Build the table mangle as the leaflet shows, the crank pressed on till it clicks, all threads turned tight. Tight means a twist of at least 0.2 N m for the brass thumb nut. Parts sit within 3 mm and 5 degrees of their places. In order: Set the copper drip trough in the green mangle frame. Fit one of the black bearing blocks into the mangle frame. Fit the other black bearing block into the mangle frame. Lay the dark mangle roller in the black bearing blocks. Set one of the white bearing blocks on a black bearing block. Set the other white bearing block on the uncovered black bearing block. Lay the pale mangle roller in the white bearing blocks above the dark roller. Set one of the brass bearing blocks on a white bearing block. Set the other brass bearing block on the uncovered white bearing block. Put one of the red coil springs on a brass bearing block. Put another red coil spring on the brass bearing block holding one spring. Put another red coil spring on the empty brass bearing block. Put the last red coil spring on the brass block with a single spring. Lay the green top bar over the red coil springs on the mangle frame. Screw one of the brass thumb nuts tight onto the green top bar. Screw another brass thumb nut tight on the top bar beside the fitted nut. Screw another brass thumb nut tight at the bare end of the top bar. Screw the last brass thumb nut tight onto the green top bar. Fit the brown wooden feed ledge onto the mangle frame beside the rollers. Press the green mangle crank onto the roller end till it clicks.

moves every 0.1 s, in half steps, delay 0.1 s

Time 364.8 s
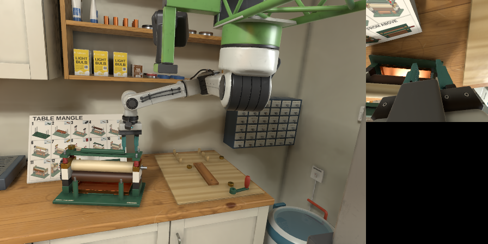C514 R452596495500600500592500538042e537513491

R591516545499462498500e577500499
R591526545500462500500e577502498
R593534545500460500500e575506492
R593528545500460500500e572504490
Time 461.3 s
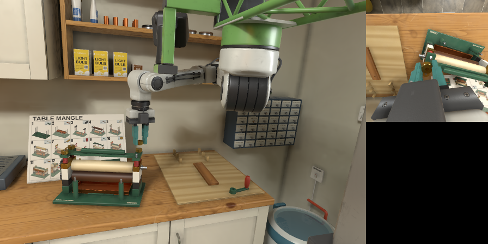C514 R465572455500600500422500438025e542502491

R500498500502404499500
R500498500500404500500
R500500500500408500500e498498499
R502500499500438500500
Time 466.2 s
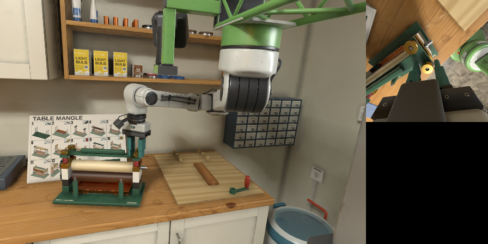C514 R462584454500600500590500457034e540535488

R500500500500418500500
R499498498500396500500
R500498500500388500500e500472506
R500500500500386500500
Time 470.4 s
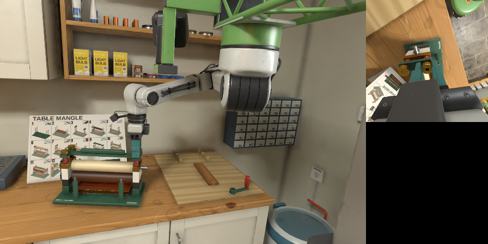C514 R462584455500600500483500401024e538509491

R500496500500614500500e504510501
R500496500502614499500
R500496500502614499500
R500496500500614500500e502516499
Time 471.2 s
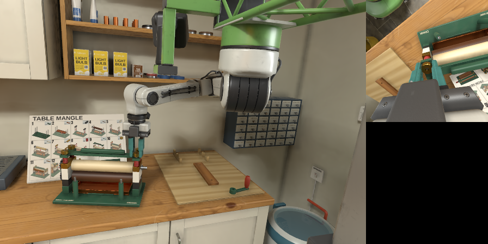C514 R462584455500600500404500526024e539516491

R500496500500614500500e502510499
R500496500500614500500
R500496500502614499500
R500496500502614499500
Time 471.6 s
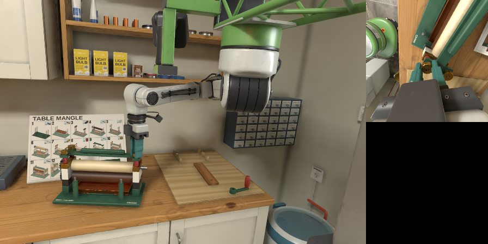C514 R462584455500600500446501584024e539519491

R500496500500614500500e501516498
R500496500500614500500
R500496500502614499500
R500496500502614499500e499516498
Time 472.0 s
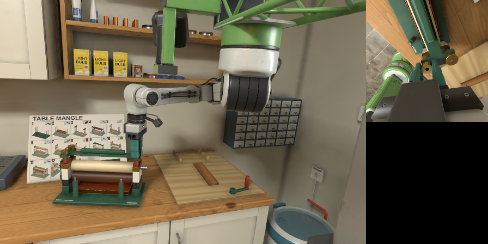C514 R462585455501600500536500593024e540525490

R500496500500614500500
R500496500500614500500
R500496500502614499500e501518498
R500496500502614499500
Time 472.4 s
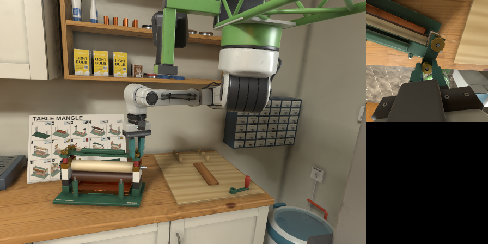C514 R462585455500600499593500536024e540529489

R500496500502610499510
R500496500500594500507
R500496500500570500500e499506498
R500496500502516499500
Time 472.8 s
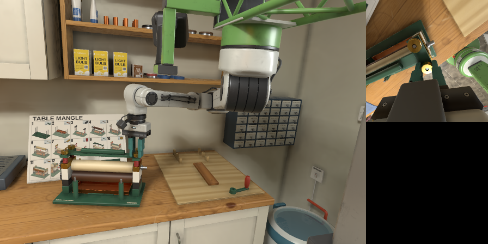C514 R462585455500600499595499470024e540534489

R501498498500458500500
R501500498500418500500
R502500499500396500500
R500500500500388500500e502476506
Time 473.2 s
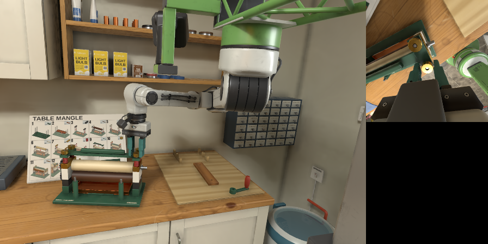C514 R462584455500600500600500497031e540530489

R500500500500386500500
R500498500499386498500
R500498500499386498500e497474505
R500500500498386501500
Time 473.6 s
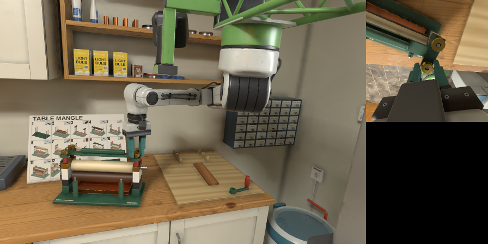C514 R462584455501600500569499572031e540525490

R499500498498386501500e501476504
R502498499500386500500
R500498500500386500500
R500500500500386500500e499478502
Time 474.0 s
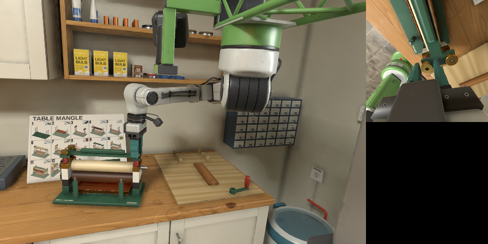C514 R462584455500600500492500600031e540521491

R499500498500386500500
R502498499500386500500
R500500500500386500500e494480500
R500500500500386500500
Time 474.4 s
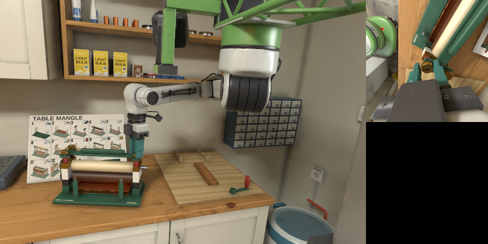C514 R462584455500600500428500569031e539518491

R500498500500386500500
R502498499500386500500
R500498500500386500500e494480500
R500500500500386500500
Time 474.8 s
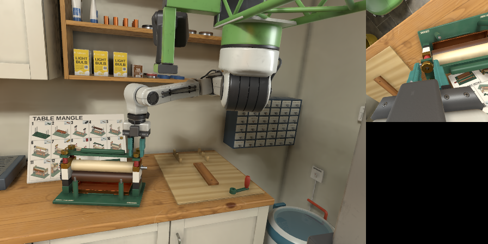C514 R462584455500600500402500482031e538513491

R500500500500386500500
R500500500500386500500
R500498500500386500500
R500498500499386498500e494476500
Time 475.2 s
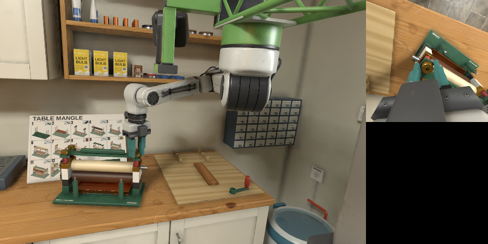C514 R462584455500600500439500421031e538511491

R500498500499386498486
R500500500498386501500
R501500498498394501500
R501500498500434500500e500488500
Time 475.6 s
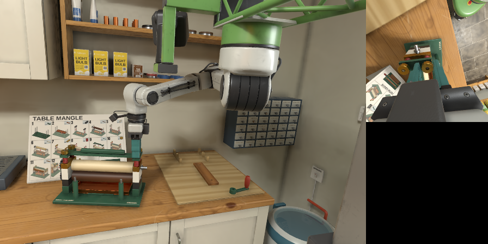C514 R462584455500600500528500404031e537507491

R499498498500474500500
hold
hold
hold
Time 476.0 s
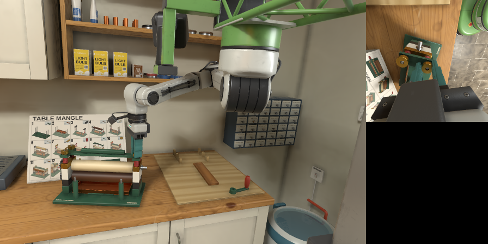C514 R462584455500600500547500411024e537505491

R500500500500502500504
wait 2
R500500500500542500500
R500500500500586500500
R500500500500604500500e500512500
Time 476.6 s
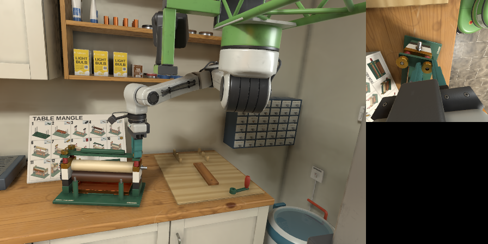C514 R462584455500600500527500404024e537507491

R500500500500606500500
R500500500500606500500
R500498500500606500500
R500498500502606499500e501510502
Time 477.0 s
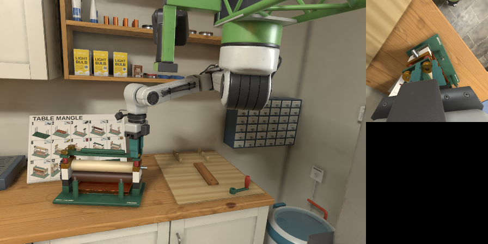C514 R462584454500600500452500412024e538511491

R500498500502606499500
R500498500500606500500e500506500
R500498500500606500500
R500498500502606499500
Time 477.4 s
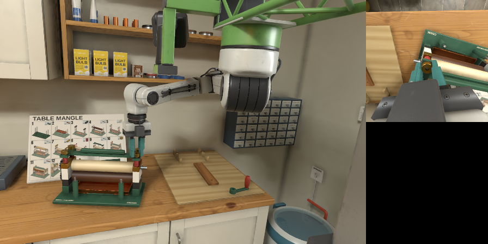C514 R462584454500600500404500471024e538513491

R501498502502606499500
R500498500500606500500e502512499
R501498502500606500500
R500498500502606499500
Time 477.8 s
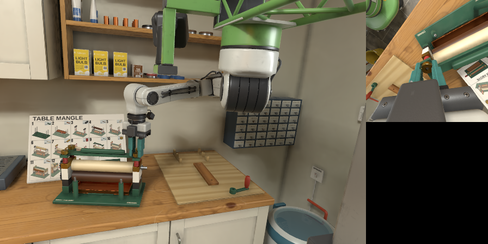C514 R462584454500600500412500547024e539516491

R500498500502606499500
R500498500500606500500e499514498
R502498499500606500500
R502498499500606500500
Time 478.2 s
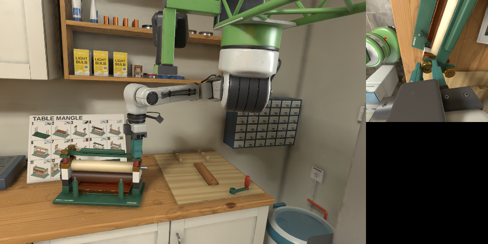C514 R461584455500600500470500595024e539520491

R502498499500606500500
R502498499500606500500e501514498
R502498499500606500500
R502498499502606499500
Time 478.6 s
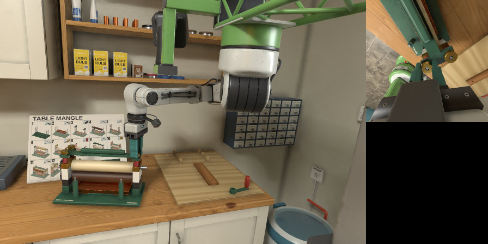C514 R461584455500600500546500589024e540524490

R502498499502606499500
R502498499500606500500e499516496
R502498499500606500500
R502498499500606500500
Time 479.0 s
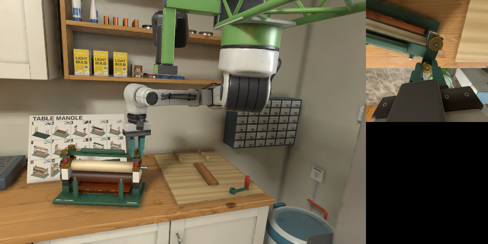C514 R462584455500600500592500540024e540528490

R502498499500602500510e501520496
R500498500500590500507
R500498500500568500500
R500498500500514500500
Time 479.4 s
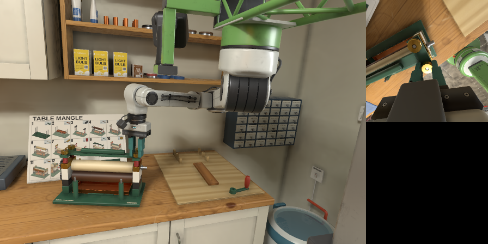C514 R462584455500600500593500463027e540533489

R501498498500460500500
R501498498500418500500e497476505
R500500500500396500500
R500500500500388500500
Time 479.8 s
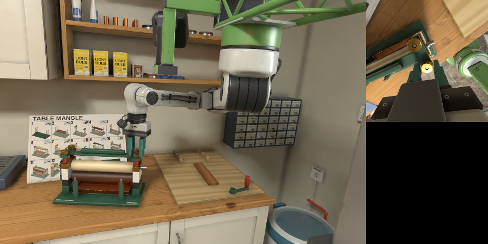C514 R462584455500600500600500497031e540530489

R500500500500386500500e497470505
R499500498500386500500
R500498500500386500500
R500498500499386498500
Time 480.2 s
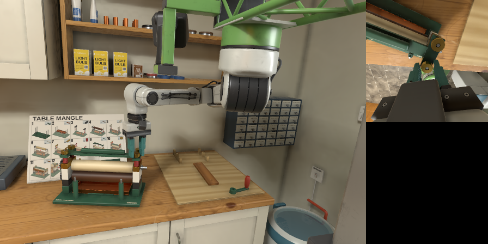C514 R462584455500600500569500572031e540525490

R500498500500386500500e494476502
R500500500500386500500
R502500499500386500500
R499500498498386501500e499476502
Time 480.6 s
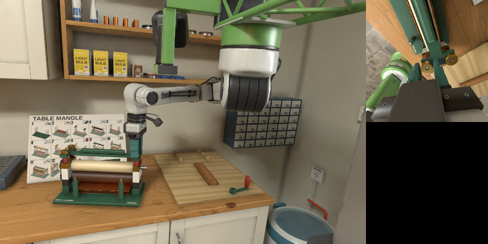C514 R462584455500600500493500600031e540521491

R499498498498386501500
R500498500500386500500
R500500500500386500500
R500500500500386500500e496478501
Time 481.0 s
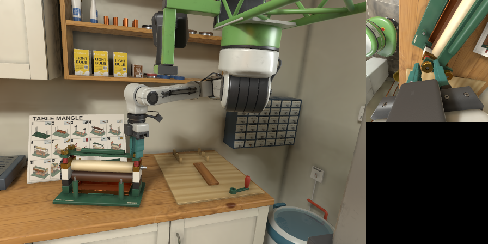C514 R462584454500600500421500561031e539517491

R500498500500386500500
R500498500500386500500
R500500500500386500500
R502500499500386500500e498482501
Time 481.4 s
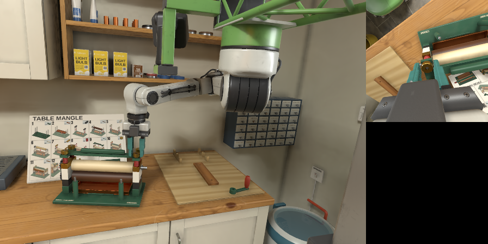C514 R462584455500600500402500482031e538513491

R502500499500386500500
R500498500500386500500
R500498500498386501500e500482500
R500498500498386501500
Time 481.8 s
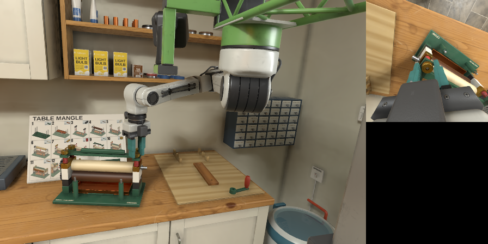C514 R462584455500600500447500415031e538509491

R500500500500386500486
R500500500500386500500e493484498
R500500500500394500500
R500498500500434500500
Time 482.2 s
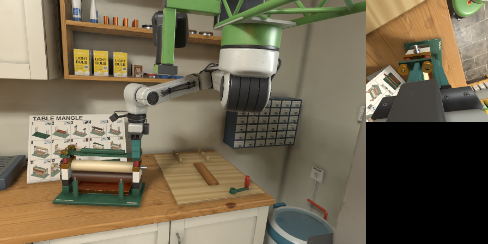C514 R462584455500600500518500402031e537507491

R500498500500474500500
hold
hold
hold
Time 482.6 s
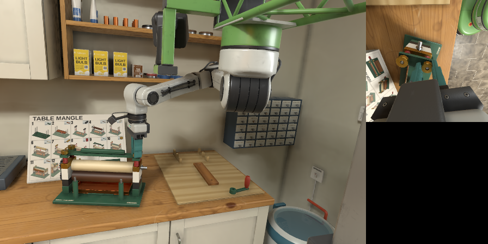C514 R462584455500600500546500411024e537506491

R500498500500502500504
hold
hold
R500498500500542500500
R500498500500586500500e500506500
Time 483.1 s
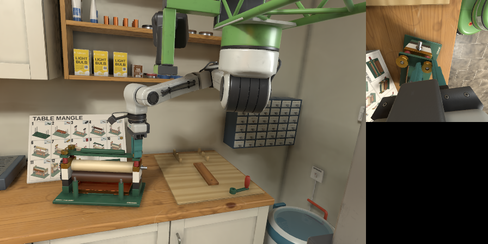C514 R462584455500600500535500406024e537506491

R500498500500604500500
R500498500500606500500
R500498500500606500500e504510501
R500498500502606499500
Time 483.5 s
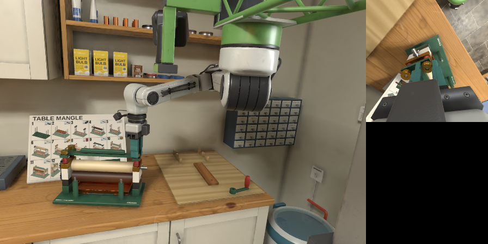C514 R462584455500600500460500408024e538509491

R500498500502606499500
R500498500500606500500
R500498500502606499500e500512500
R500498500502606499500
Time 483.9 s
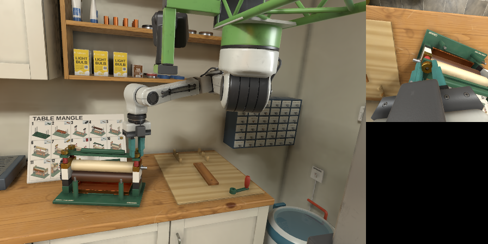C514 R462584455500600500407500463024e538512491

R500498500502606499500
R500498500500606500500e502514499
R500498500500606500500
R500498500500606500500
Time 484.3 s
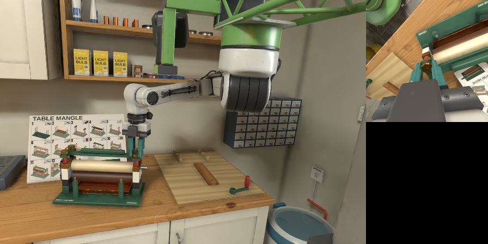C514 R462584455500600500408500538024e539516491

R500498500502606499500e504512501
R500498500502606499500
R500498500500606500500
R500498500500606500500e499516498
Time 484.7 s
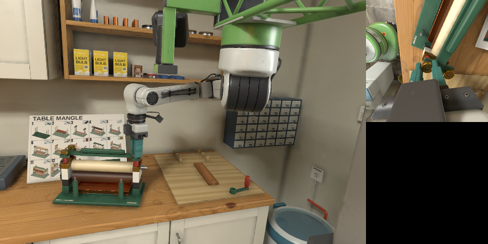C514 R462584455500600500461500592024e539520491

R502498499500604500500
R500498500500606500500
R502498499500606500500e501516498
R500498500502606499500
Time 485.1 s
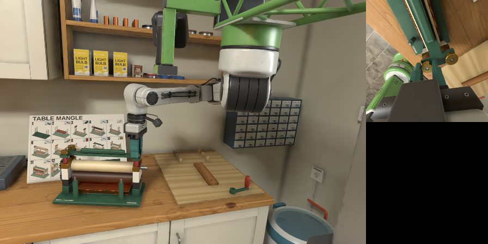C514 R462584455500600500537500593024e540523490

R502498499502606499500
R500498500500606500500e499518496
R502498499500606500500
R500498500500606500500
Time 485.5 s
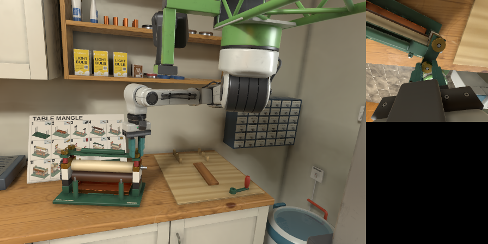C514 R462584455500600500592500540024e540528490

R500496500500606500500e501520496
R500496500500602500510
R500496500502590499507
R500496500502568499500
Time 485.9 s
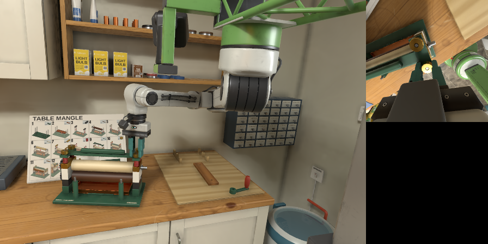C514 R462584455500600500597500476025e540531489

R501498498500514500500e498496501
R501502498498460501500
R502500499500418500500
R500500500500396500500
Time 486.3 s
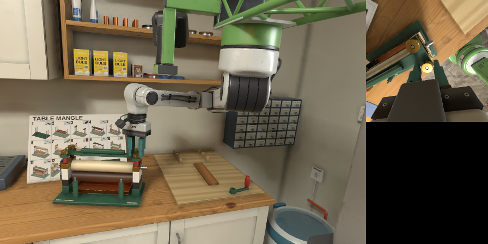C514 R462584455500600500599500487031e540531489

R500498500500388500500e497472505
R500500500499386498500
R500500500499386498500
R500500500500386500500e499474504
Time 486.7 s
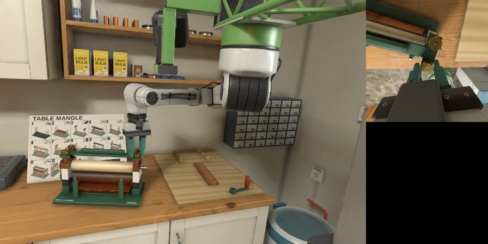C514 R462584455501600500577499564031e540526490

R499498498498386501500
R502498499500386500500
R500500500500386500500
R500500500500386500500e499478502
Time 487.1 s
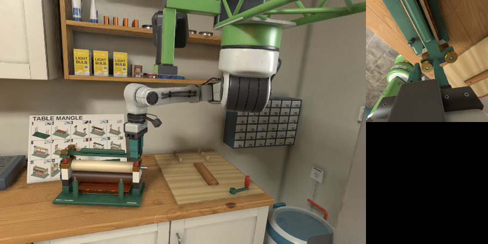C514 R462584455500600500503500600031e540522491

R500498500500386500500
R500498500500386500500
R500500500500386500500e496478501
R499500498499386498500
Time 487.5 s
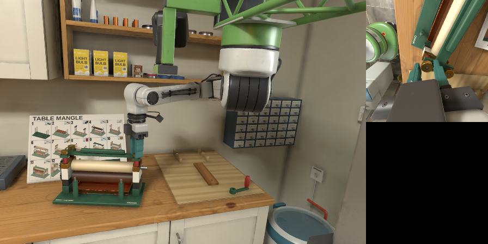C514 R462584455500600500428500569031e539517491

R502498499499386498500
R500498500498386501500e498480501
R500500500498386501500
R500498500500386500500
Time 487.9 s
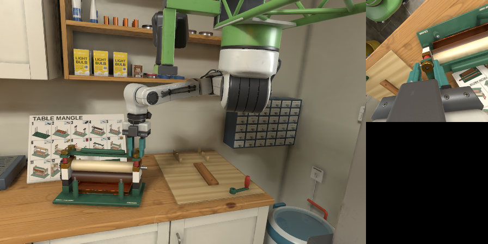C514 R462584455501600500400501493031e538513491

R500498500500386500500e499482502
R502500499500386500500
R500500500500386500500
R499500498498386501500e500484500
